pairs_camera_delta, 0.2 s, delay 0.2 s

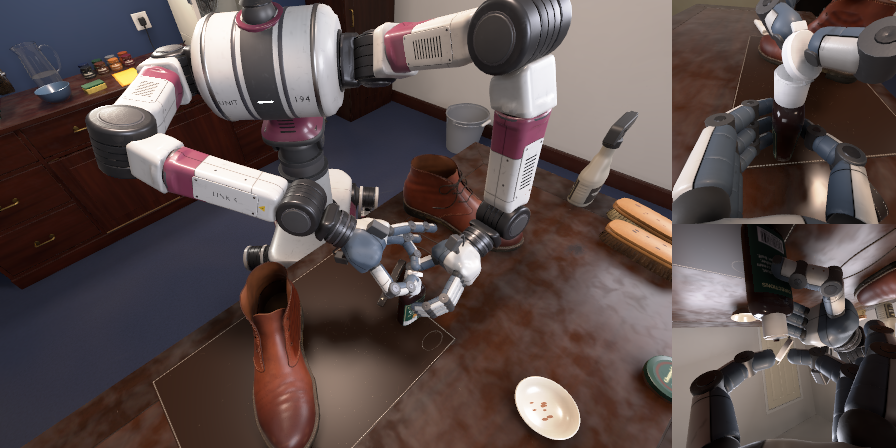R 144 87 579, 85 49 19, 29 -74 60, 12, tips 0 -18 128, 23 91 138, 0 11 130, -23 91 138. L 151 146 636, -72 69 0, -54 -56 63, 23, tips 0 23 144, 23 -17 146, 0 -18 146, -23 -17 146. Camera 631, -9 -70 -71

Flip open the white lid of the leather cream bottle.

R: position x=+6 y=-15 z=+11 grip=+4 thumb thumb_x=+0 thumb_y=-3 thumb_z=+0 index index_x=+0 index_y=-3 index_z=+3 middle middle_x=+0 middle_y=+2 middle_z=+0 ring ring_x=+0 ring_y=-2 ring_z=+1 | L: position x=+0 y=+2 z=+1 rotation rx=+0.2 ry=+0.0 rz=-0.1 grip=-15 thumb thumb_x=+0 thumb_y=-35 thumb_z=-18 index index_x=+0 index_y=+20 index_z=-9 middle middle_x=+0 middle_y=+20 middle_z=-9 ring ring_x=+0 ring_y=+20 ring_z=-8
